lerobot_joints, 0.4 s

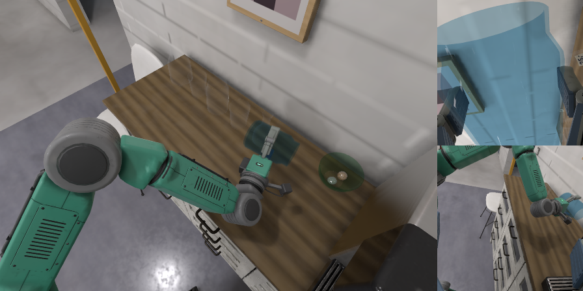R joints 95 67 130 125 145 49 -24, 322 -161 353, 4 98 -21, 100 -3 6, 116. L joints 132 18 29 103 32 77 46, 695 317 166, 88 48 -2, 1 -4 -100, 87. Torso joints 219. Base. Camera 371 100 698, 30 46 -84, 82 -57 -1
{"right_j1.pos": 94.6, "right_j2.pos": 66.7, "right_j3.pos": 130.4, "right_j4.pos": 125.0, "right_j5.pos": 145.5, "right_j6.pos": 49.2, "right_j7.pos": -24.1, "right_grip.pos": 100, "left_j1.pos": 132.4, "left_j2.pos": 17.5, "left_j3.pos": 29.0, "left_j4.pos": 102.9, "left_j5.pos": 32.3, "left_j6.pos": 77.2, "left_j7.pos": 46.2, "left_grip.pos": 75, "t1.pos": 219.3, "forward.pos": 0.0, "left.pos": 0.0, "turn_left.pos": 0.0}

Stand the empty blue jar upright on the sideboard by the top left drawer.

{"right_j1.pos": 94.6, "right_j2.pos": 66.7, "right_j3.pos": 130.4, "right_j4.pos": 125.0, "right_j5.pos": 145.6, "right_j6.pos": 49.2, "right_j7.pos": -24.1, "right_grip.pos": 100, "left_j1.pos": 134.2, "left_j2.pos": 27.7, "left_j3.pos": 29.9, "left_j4.pos": 111.1, "left_j5.pos": 27.2, "left_j6.pos": 81.5, "left_j7.pos": 60.5, "left_grip.pos": 67, "t1.pos": 219.3, "forward.pos": 0.1, "left.pos": -0.2, "turn_left.pos": 0.0}
